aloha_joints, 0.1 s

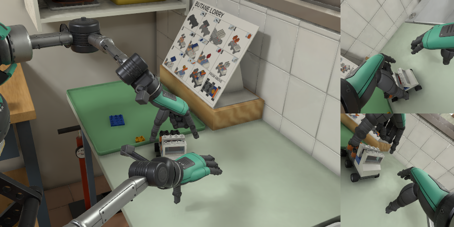R joints 65 55 -73 106 -127 28 -153, 567 -95 65, 26 29 -92, 77 52 38, 96, tips 15 -12 123, 21 106 124, 4 106 125, -13 107 122, -28 104 102. L joints 94 29 -88 102 53 -80 73, 539 19 132, 1 2 -100, -100 4 -1, 72, tips 15 12 123, 15 -106 124, 6 -43 74, -10 -41 66, -22 -39 60. Torso joints 266. Base. Camera 391 -802 674, 14 86 -49, 99 -16 1
[1.643, 0.514, -1.536, 1.787, 0.920, -1.404, 1.276, 0.75, 0.015, 0.012, 0.123, 0.015, -0.106, 0.124, 0.006, -0.043, 0.074, -0.010, -0.041, 0.066, -0.022, -0.039, 0.060, 1.138, 0.959, -1.278, 1.843, -2.221, 0.494, -2.670, 1.00, 0.015, -0.012, 0.123, 0.021, 0.106, 0.124, 0.004, 0.106, 0.125, -0.013, 0.107, 0.122, -0.028, 0.104, 0.102, 0.266, 0.000, 0.000, 0.000]

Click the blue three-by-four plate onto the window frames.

[1.647, 0.549, -1.527, 1.823, 0.928, -1.411, 1.272, 0.72, 0.015, 0.008, 0.124, 0.016, -0.106, 0.124, 0.007, -0.043, 0.075, -0.010, -0.041, 0.066, -0.022, -0.039, 0.060, 1.137, 0.959, -1.278, 1.845, -2.224, 0.496, -2.668, 1.00, 0.015, -0.012, 0.123, 0.021, 0.106, 0.124, 0.004, 0.106, 0.125, -0.013, 0.107, 0.122, -0.028, 0.104, 0.102, 0.266, 0.000, 0.000, 0.000]
